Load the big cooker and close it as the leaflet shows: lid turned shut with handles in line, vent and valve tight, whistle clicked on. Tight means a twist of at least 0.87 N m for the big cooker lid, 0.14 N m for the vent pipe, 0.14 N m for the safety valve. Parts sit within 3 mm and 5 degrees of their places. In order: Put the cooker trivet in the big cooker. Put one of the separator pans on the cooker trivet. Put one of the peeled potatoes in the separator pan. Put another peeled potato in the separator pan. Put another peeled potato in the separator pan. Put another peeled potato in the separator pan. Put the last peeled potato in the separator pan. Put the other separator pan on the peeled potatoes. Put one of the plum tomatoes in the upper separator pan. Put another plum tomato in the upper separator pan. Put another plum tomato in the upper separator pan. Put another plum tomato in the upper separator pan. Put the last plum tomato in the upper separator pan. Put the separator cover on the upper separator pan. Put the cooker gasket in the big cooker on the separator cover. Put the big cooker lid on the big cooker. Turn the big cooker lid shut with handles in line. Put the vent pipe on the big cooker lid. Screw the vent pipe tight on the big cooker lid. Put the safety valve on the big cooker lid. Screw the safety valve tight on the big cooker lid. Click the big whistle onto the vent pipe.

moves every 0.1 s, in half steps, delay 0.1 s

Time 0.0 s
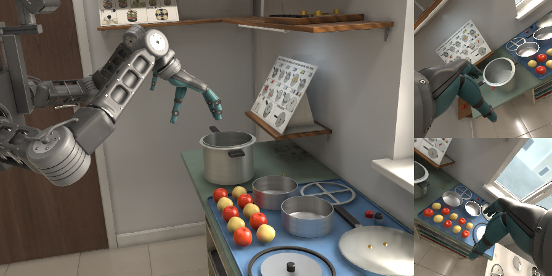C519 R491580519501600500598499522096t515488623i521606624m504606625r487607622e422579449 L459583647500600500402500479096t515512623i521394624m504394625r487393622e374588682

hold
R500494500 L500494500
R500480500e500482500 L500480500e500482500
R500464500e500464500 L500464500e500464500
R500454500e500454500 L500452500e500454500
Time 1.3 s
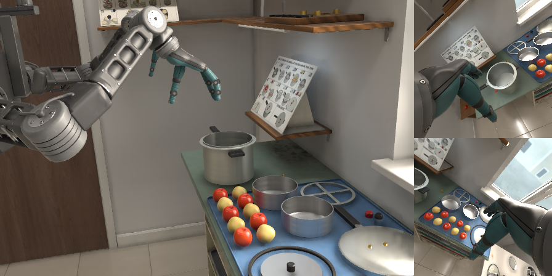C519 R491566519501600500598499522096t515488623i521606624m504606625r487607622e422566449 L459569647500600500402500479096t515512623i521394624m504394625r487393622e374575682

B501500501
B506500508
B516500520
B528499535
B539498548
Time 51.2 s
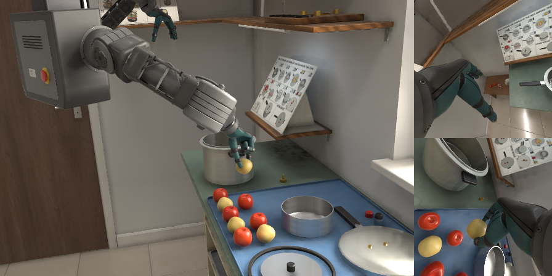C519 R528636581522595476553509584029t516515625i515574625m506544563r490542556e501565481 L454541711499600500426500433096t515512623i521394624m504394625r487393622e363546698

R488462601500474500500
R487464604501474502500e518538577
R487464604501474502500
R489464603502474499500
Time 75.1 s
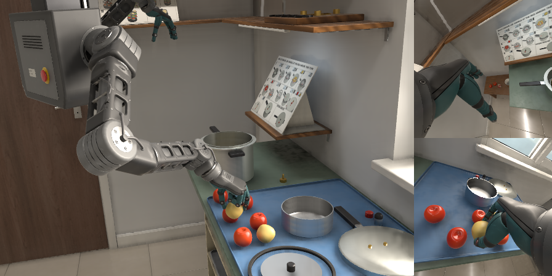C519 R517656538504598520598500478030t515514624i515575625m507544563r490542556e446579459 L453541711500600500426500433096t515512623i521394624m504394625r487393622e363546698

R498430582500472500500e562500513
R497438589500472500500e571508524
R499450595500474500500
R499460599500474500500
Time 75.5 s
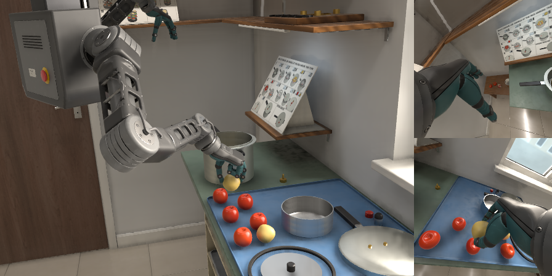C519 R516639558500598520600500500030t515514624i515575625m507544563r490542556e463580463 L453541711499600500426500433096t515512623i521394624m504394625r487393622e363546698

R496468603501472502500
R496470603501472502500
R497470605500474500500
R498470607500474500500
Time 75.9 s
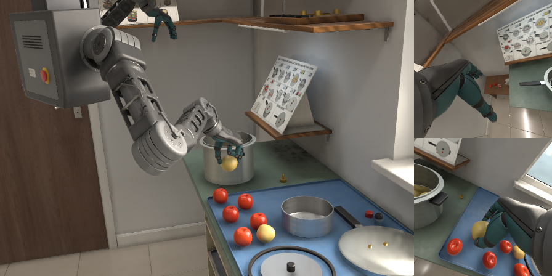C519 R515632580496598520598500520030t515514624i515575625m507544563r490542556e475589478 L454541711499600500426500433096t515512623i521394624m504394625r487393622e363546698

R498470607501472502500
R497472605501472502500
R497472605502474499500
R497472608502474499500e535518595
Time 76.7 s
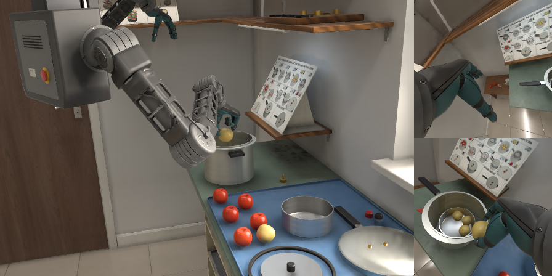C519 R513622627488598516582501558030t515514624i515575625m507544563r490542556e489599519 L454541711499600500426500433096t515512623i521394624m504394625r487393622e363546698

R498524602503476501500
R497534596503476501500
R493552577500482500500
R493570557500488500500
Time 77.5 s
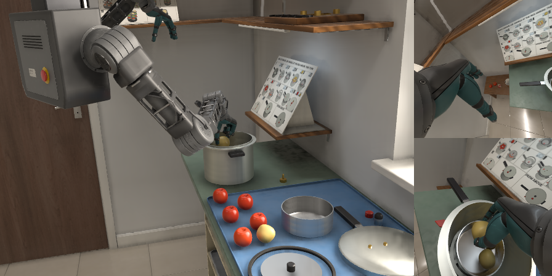C519 R511644655485598513566500575030t515514624i515575625m507544563r490542556e486601540 L454541711499600500426500433096t515512623i521394624m504394625r487393622e363546698

R498532501
hold
R500502500500500500500
hold
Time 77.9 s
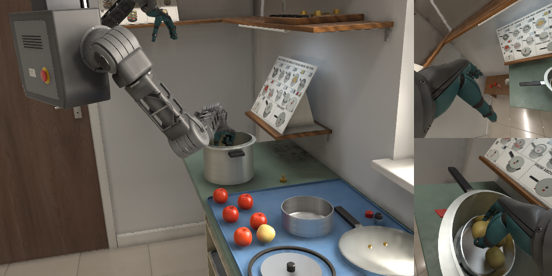C519 R510653655485598513567500575030t515514624i515575625m507544563r490542556e483602540 L453541711500600500426500433096t515512623i521394624m504394625r487393622e363546698

R500502500
R492516507e500500504
R485534511
R484544512t500512498i502488498m500501500r500501500
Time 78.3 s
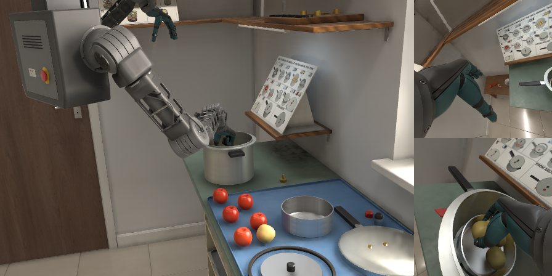C519 R509655656485598513566500575030t515514624i515575625m507544563r490542556e483602542 L454541711500600500426500433096t515512623i521394624m504394625r487393622e363546698

R488548507
R495542503
R498530501
R500514500
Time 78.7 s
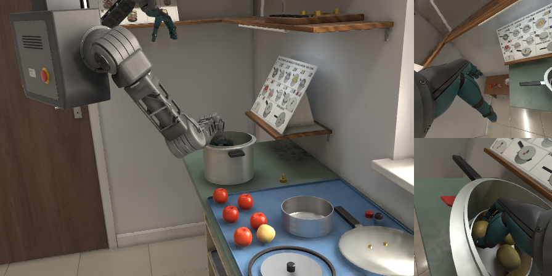C519 R507665658485598513567500575030t514514624i516575625m507545563r490543556e480603544 L453541711499600500426500433096t515512623i521394624m504394625r487393622e363546698

hold
hold
R502502499t500506499i500494499
Rt500499500i500499500
Rt500498500i500502500
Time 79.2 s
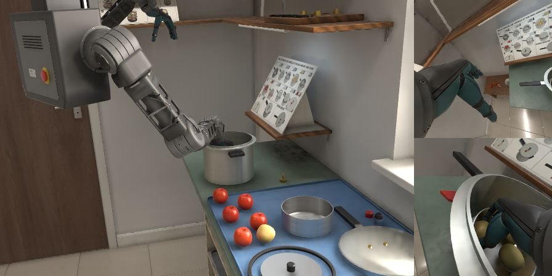C519 R507665658485598513566500575033t514512624i516575625m507545563r490543556e480603544 L454541712500600500426500433096t515512623i521394624m504394625r487393622e363546698

Rt500496500i500504500
Ri500504500
Rt500498500
Rt500501500i500503500m500499504r500498504
Rt501502500m500498507r500499505
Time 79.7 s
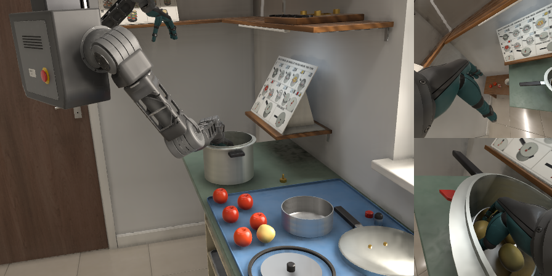C519 R507666658485598513567500575038t514509624i516580625m507544564r490542557e480603544 L454541712500600500426500433096t515512623i521394624m504394625r487393622e363546698

Rm500498507r500499505
Rm500500506r500499506
R500488500m500501504
R500466500m500501503r500499504
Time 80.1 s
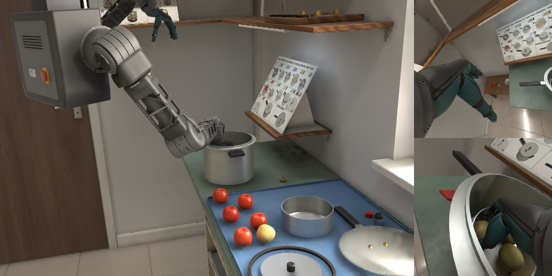C519 R507666658485598513566500575036t515511624i516581625m507543572r490541563e480603544 L453541712500600500426500433096t515512623i521394624m504394625r487393622e363546698

R503442498
R510422494
R515410489
R515408487
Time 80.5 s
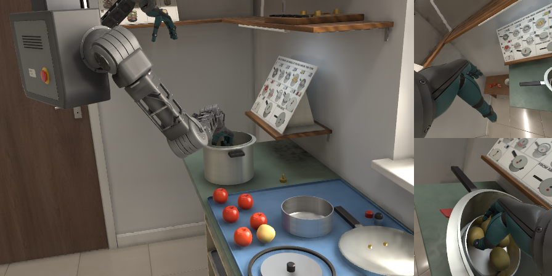C519 R508652657485598514567500575036t515511624i516581625m506544574r490540566e483603542 L453541712500600500426500433096t515512623i521394624m504394625r487393622e363546698

R517418477e531482478
R522432462
R530450444
R532470431
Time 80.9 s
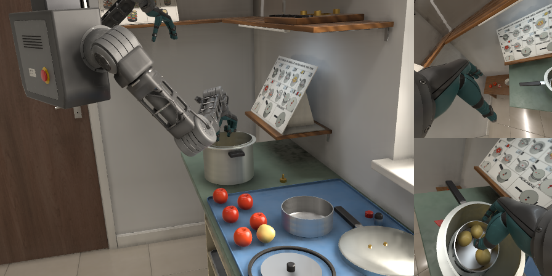C519 R513634648485598514567500574036t515511624i516581625m506544574r490540566e490599533 L454541712500600500426500433096t515512623i521394624m504394625r487393622e362546698

R531484432
R522490446
R514494467
hold
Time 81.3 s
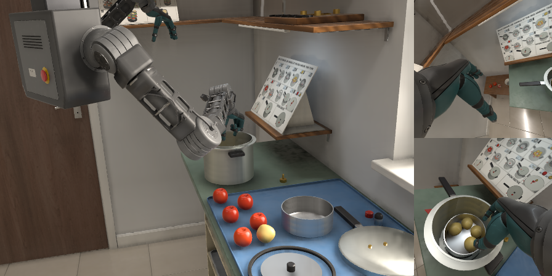C519 R518631636485598514567500575036t515511624i516581625m506544574r490540566e492597522 L454541711500600500426500433096t515512623i521394624m504394625r487393622e362546698

hold
hold
R500500500
R502498496t500495500i499506500
R505486476500498500500t500490500i499511500
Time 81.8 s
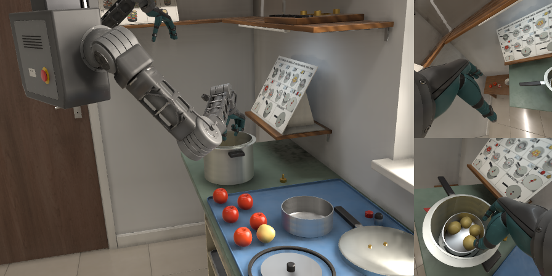C519 R519631636485598513567500575036t515511624i515581625m506544574r490540566e492597522 L453541711500600500426500433096t515512623i521394624m504394625r487393622e362546698

R509476451500496500500
R513474421500494500500i500505500
R517478403501494502500
R520484392501494502500
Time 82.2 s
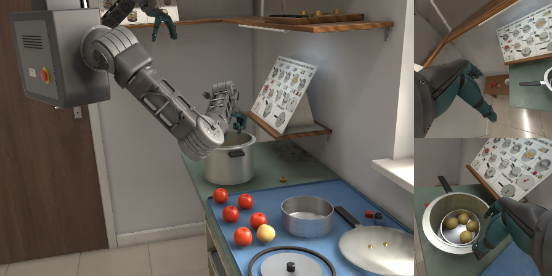C519 R520627626485598513565500576051t515502624i515592625m506544574r490540566e494594512 L454541712500600500426500433096t515512623i521394624m504394625r487393622e362546698

R521488391500494500500
R521488391498494501500
R520488392498494501500
R520492392501494502500
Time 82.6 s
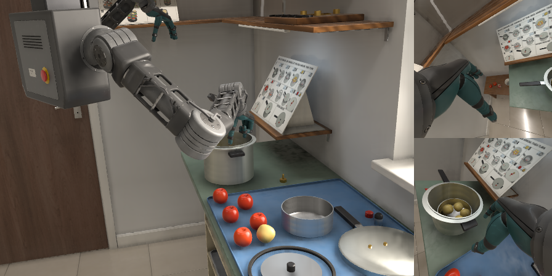C519 R525624600484598512561500579052t515501624i515592625m506544574r490540566e495578484 L453541712500600500426500433096t515512623i521394624m504394625r487393622e362546698

R520498397501494502500e504378413
R516504415500494500500e507386439
R514512435e510400465
R506516450499496503500e503432477
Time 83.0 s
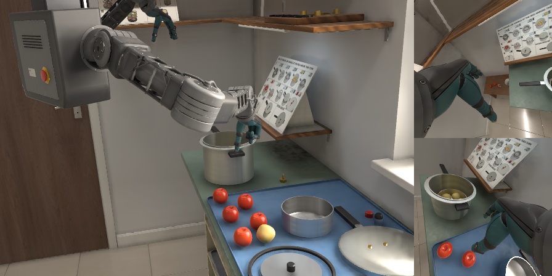C519 R529624581484598512558500582052t515501624i515592625m506544574r490540566e495559471 L454541711500600500426500433096t515512623i521394624m504394625r487393622e362546698

R510522444498494501500e467500470
R514540423500494500500e437542462
R514556407500496500500
R518558402500494500500
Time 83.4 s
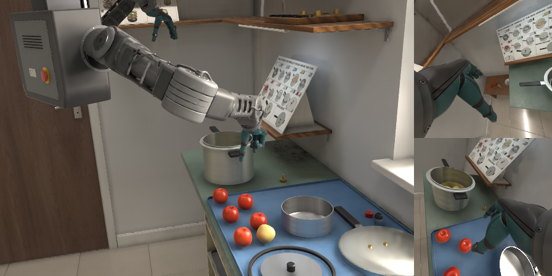C519 R531631565482598512554500584052t515501624i515592625m506544574r490540566e485557462 L453541712500600500426500433096t515512623i521394624m504394625r487393622e362546698

R520558406500494500500
R519558407500494500500
R516558406500494500500
R517558408499492498500
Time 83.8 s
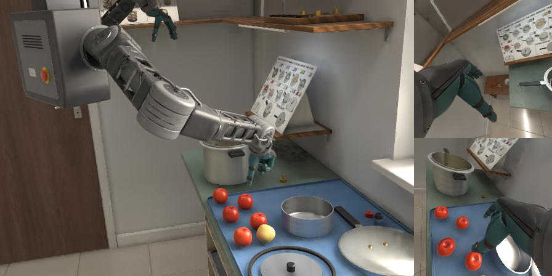C519 R535643545482598511551500586052t515501624i515592625m506544574r490540566e474563458 L453541711500600500426500433096t515512623i521394624m504394625r487393622e362546698

R517558408497492499500
R518556410498494501500
R517550417500494500500
R512540436e492520507
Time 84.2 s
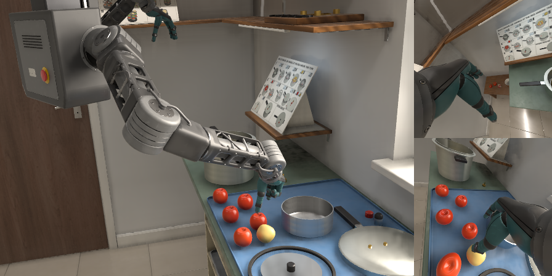C519 R539656525481598510547500588052t515501624i515592625m506544574r490540566e468571459 L454541711500600500426500433096t515512623i521394624m504394625r487393622e362546698

R507526459499498498500
R503512480
hold
hold
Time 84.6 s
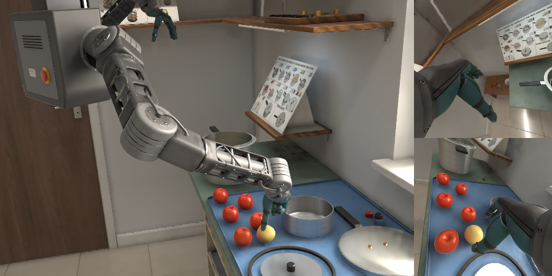C519 R540661517481598510545500589052t515501624i515592625m506544574r490540566e468572460 L453541711500600500426500433096t515512623i521394624m504394625r487393622e363546698

R495520503t500507501i500496500
R490542506t500514501i500488500
R488550507t500513500
R493542504t500510500i500489500
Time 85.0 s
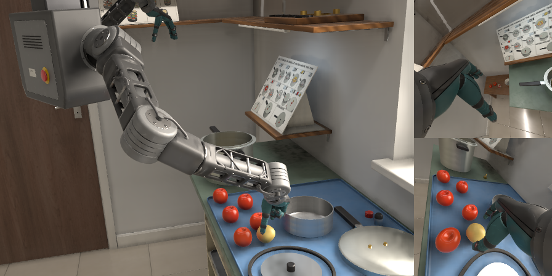C519 R538666518481598510545500589039t515510625i515584626m506544574r490540566e467576462 L453541712499600500426500433096t515512623i521394624m504394625r487393622e363546698

R496524500t500509500i500488500
Rt500509500i500489500
Rt501500500i501498500
Rt501504499i502494499m500500499r500500498
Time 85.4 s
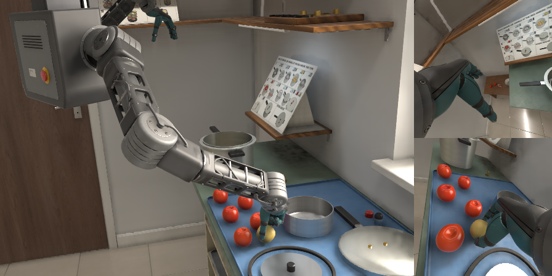C519 R538670519482598510545500589030t515516625i514577626m507544574r490540566e467578463 L454541711500600500426500433096t515512623i521394624m504394625r487393622e363546698

Rt501509498i502489498m500500497r500500497
Rt500510498r500500497
Rt500513498i500487498m500500497r500500497
Rm500500497r500500497
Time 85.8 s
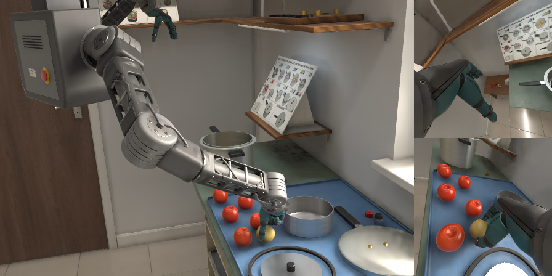C519 R538670519481598510545500589029t515516624i515577625m507544571r490540563e467578463 L454541712500600500426500433096t515512623i521394624m504394625r487393622e363546698

Rm500500497r500500497
Ri502488498m500500497r500500497
R500496500
R501474502m500500497r500501497
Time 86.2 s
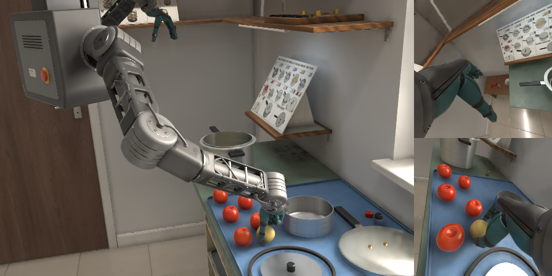C519 R537670518481598510545500589029t515516624i515576625m507544567r490540559e467578463 L454541712500600500426500433096t515512623i521394624m504394625r487393622e363546698

R499448507500498500500
R498426524500492500500m500500497e511452475
R491418544500486500500m500501498r500501499
R488418564500482500500
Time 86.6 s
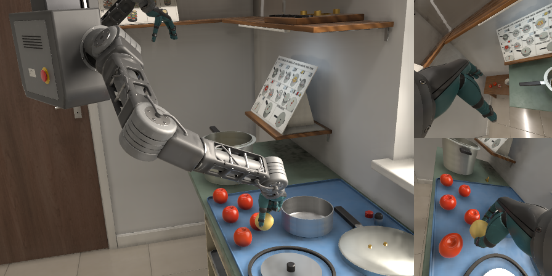C519 R537656523481598508541500591029t514516624i515576625m507544564r490541557e469569458 L454541711500600500426500433096t515512623i521394624m504394625r487393622e363546698

R483426576501478502500
R483438583501478502500t502512498r499501499
R484448589501478502500e555472515
R481458596500478500500e564472524
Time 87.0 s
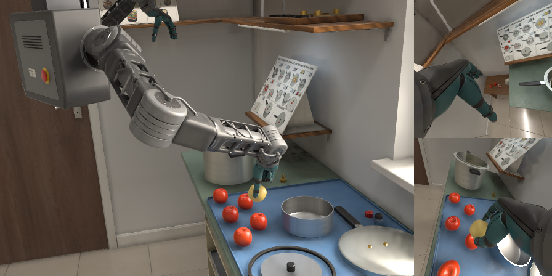C519 R533642541480598505526500597030t515516624i515576625m507545563r489543555e477563459 L453541711499600500426500433096t515512623i521394624m504394625r487393622e363546698

R480466599500478500500e569472532
R478474595500480500500
R483476588500482500500e553500541
R484476585501482502500e527546544
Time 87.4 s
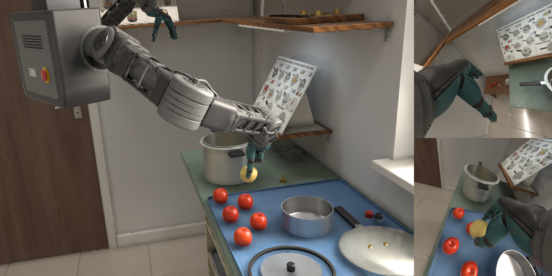C519 R529636561479598501510501599030t515516624i515576625m507545563r489543555e491559467 L454541711499600500426500433096t515512623i521394624m504394625r487393622e363546698

R481476591503480501500e510584554
R479476597502480499500e512584567
R479474601502478499500
R482472602502478499500
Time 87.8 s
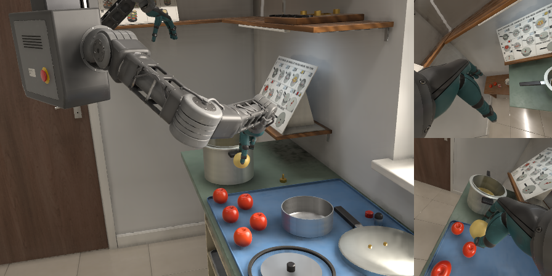C519 R524631582479598499495500600030t515516624i515576625m507545563r489543555e494575481 L453541711499600500426500433096t515512623i521394624m504394625r487393622e362546698

R481472605500478500500
R478472604500478500500
R478472604500478500500
R480474603500480500500
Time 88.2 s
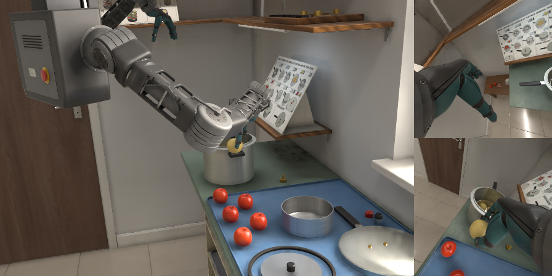C519 R520626601479598495480500598030t515516624i515576625m507545563r489543555e499582497 L454541712499600500426500433096t515512623i521394624m504394625r487393622e362546698

R480476603503480501500
R478486604503478501500
R477498602500478500500
R479512601500478500500
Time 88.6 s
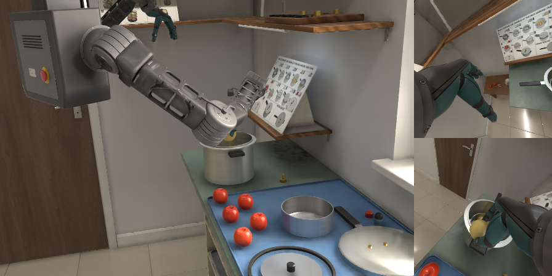C519 R515622626480598492463500593030t515516624i515576625m507545563r489543555e503586527 L454541711499600500426500433096t515512623i521394624m504394625r487393622e362546698

R480528594502480499500
R481544580502484499500
R482562558502488499500
R485578534502492499500
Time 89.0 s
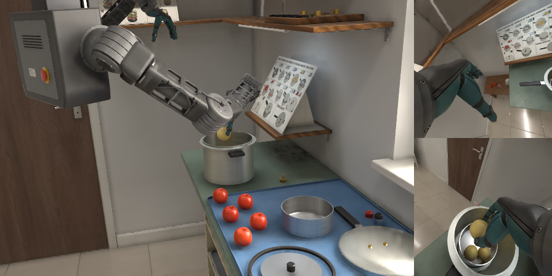C519 R511631644481598490451500587030t515516624i515576625m507545563r489543555e500586547 L454541712499600500426500433096t515512623i521394624m504394625r487393622e362546698

R485594511
R487592498499498498500
R490572494
R495544496
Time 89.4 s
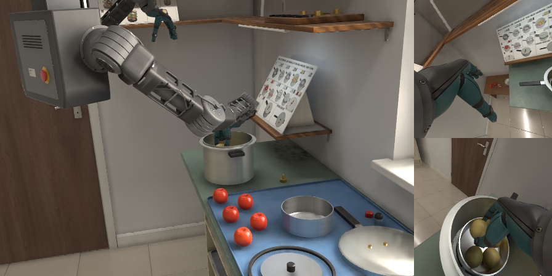C519 R508650645482598489449500586030t515516624i515576625m507545563r489543555e495589551 L453541711499600500426500433096t515512623i521394624m504394625r487393622e362546698

R498522497
hold
R501498502
hold
R499506498
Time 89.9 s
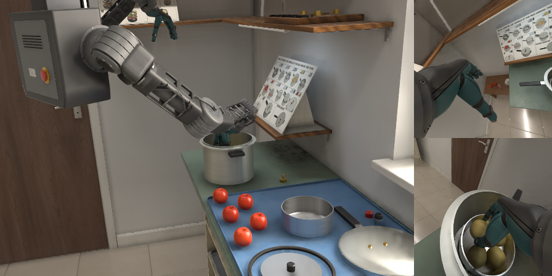C519 R508652644482598489449500586030t515516624i515576625m507545563r489543555e494590551 L453541712500600500426500433096t515512623i521394624m504394625r487393622e362546698

R492524498
R488542495
R488548495
R493544495
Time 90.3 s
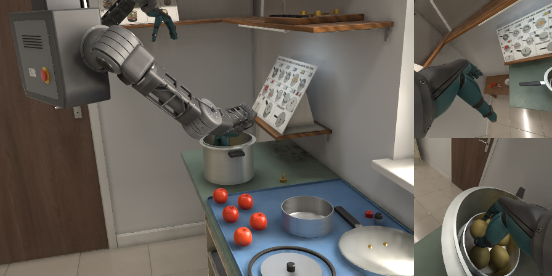C519 R506659644482598489449500586030t515516624i515576625m507545563r489543555e492592552 L453541711499600500426500433096t515512623i521394624m504394625r487393622e362546698

R497536499
R500522500
R500508500
hold
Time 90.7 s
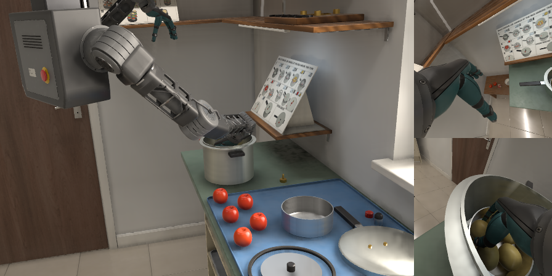C519 R505665643482598489449500586030t515516624i515576625m507545563r489543555e491592554 L453541712499600500426500433096t515512623i521394624m504394625r487393622e362546698

hold
hold
Rt501507499i500493499
Rt500501500i500499500
Rt500498500i500502500
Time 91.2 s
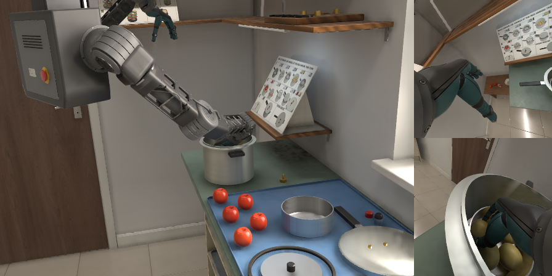C519 R506665643482598489449500586030t515515624i515576625m507545563r489543555e491593553 L453541711500600500426500433096t515512623i521394624m504394625r487393622e362546698

Rt500496500i501504500
Ri500504500
Rm500500501r500500501
Rm500499505r500498505
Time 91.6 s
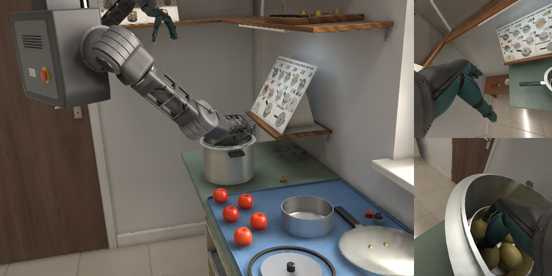C519 R506665643482598489449500586036t515512624i516581625m507545563r489543555e491593553 L454541711500600500426500433096t515512623i521394624m504394625r487393622e362546698

hold
hold
hold
R501488502
